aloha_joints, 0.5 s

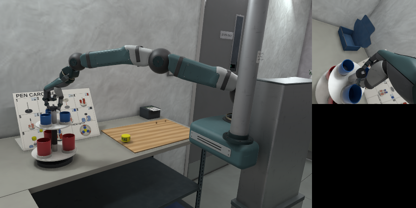R joints -43 68 33 42 0, 634 554 259, 0 0 -100, 73 68 0, 20, tips 14 23 124, 16 72 125, 7 44 70. Torso joints 772. Camera -502 788 564, 80 -55 -24, -55 -83 7
[-0.748, 1.185, 0.579, 0.732, -0.002, 0.21, 0.014, 0.023, 0.124, 0.016, 0.072, 0.125, 0.007, 0.044, 0.070, 0.772]

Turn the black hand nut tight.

[-0.748, 1.187, 0.575, 0.734, -0.002, 0.02, 0.000, 0.037, 0.124, 0.030, 0.058, 0.124, 0.007, 0.044, 0.069, 0.772]
